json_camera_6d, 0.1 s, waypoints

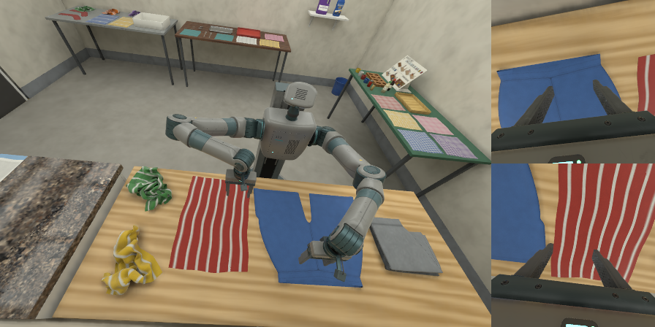R -36 149 890, -11 63 77, -99 -11 -5, 90. L 274 396 732, -10 65 75, -99 -10 -5, 90. Base. Camera 1752, 11 -63 -77
{"right": {"position": [-0.036, 0.149, 0.890], "rotation": [-0.051, 0.771, -0.634, -0.993, -0.109, -0.053], "gripper": 0.090}, "left": {"position": [0.274, 0.396, 0.732], "rotation": [-0.046, 0.749, -0.661, -0.994, -0.103, -0.047], "gripper": 0.090}, "base": [0.000, 0.000, 0.000]}

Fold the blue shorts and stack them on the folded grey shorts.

{"right": {"position": [-0.012, 0.149, 0.922], "rotation": [-0.051, 0.774, -0.632, -0.993, -0.106, -0.049], "gripper": 0.079}, "left": {"position": [0.259, 0.413, 0.744], "rotation": [-0.051, 0.774, -0.632, -0.993, -0.106, -0.049], "gripper": 0.079}, "base": [0.000, 0.001, 0.000]}
